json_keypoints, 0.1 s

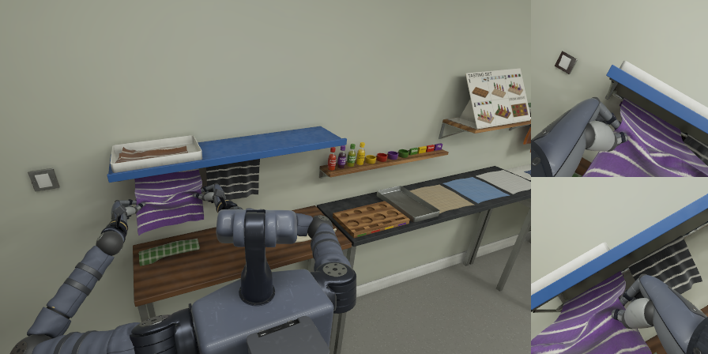R 629 28 1209, 64 74 -22, 76 -56 32, 0, tips 14 41 125, 16 52 126, 6 45 62, -10 43 56, -22 42 51. L 631 230 1211, 62 -75 -23, -78 -55 -31, 0, tips 15 -40 125, 16 -52 126, 7 -45 63, -10 -43 56, -22 -42 51. Base. Camera -455 174 1816, 83 -32 -45, -37 -93 -1
{"right": {"points": [552.4, -60.3, 1235.5, 621.3, 33.9, 1205.6, 636.6, 22.6, 1211.9], "thumb": [14.3, 40.6, 125.0], "index": [16.4, 52.5, 125.9], "middle": [6.5, 44.9, 62.5], "ring": [-10.3, 43.3, 55.9], "little": [-22.1, 42.1, 50.6]}, "left": {"points": [556.5, 319.9, 1238.4, 623.0, 224.2, 1207.9, 638.6, 235.2, 1214.1], "thumb": [14.7, -39.9, 125.4], "index": [16.5, -52.1, 125.8], "middle": [6.5, -44.9, 62.9], "ring": [-9.7, -42.6, 55.9], "little": [-21.9, -41.6, 50.8]}, "base": [0.0, 0.0, 0.000]}

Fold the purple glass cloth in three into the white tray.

{"right": {"points": [535.8, -59.9, 1244.2, 603.4, 34.4, 1212.0, 619.2, 23.1, 1218.6], "thumb": [15.7, 51.9, 120.7], "index": [18.2, 41.6, 122.1], "middle": [6.5, 44.9, 62.4], "ring": [-10.8, 43.6, 55.5], "little": [-21.6, 42.1, 50.5]}, "left": {"points": [541.4, 321.8, 1246.9, 605.9, 225.4, 1214.5, 621.7, 236.0, 1220.6], "thumb": [15.3, -51.8, 122.0], "index": [18.2, -40.7, 122.2], "middle": [6.6, -44.9, 62.8], "ring": [-9.9, -42.4, 56.1], "little": [-21.5, -41.6, 50.7]}, "base": [0.0, 0.0, -0.001]}
